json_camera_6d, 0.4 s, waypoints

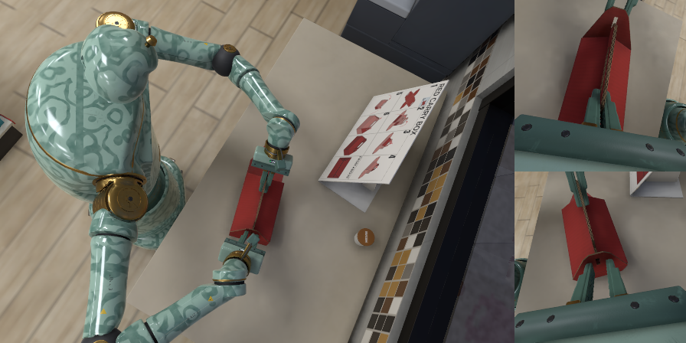R -19 188 1037, 22 -33 92, 94 31 -11, 20. L 20 48 1103, -25 83 50, -96 -27 -2, 4. Base. Camera 1180, 11 -32 -94
{"right": {"position": [-0.019, 0.188, 1.037], "rotation": [0.251, -0.890, -0.380, 0.943, 0.314, -0.112], "gripper": 0.020}, "left": {"position": [0.020, 0.048, 1.103], "rotation": [-0.120, 0.491, -0.863, -0.962, -0.273, -0.021], "gripper": 0.004}, "base": [0.000, 0.000, 0.000]}

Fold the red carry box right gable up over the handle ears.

{"right": {"position": [-0.017, 0.179, 1.040], "rotation": [0.251, -0.891, -0.379, 0.943, 0.314, -0.113], "gripper": 0.020}, "left": {"position": [0.020, 0.048, 1.103], "rotation": [-0.120, 0.488, -0.864, -0.962, -0.273, -0.021], "gripper": 0.000}, "base": [0.000, 0.000, 0.000]}
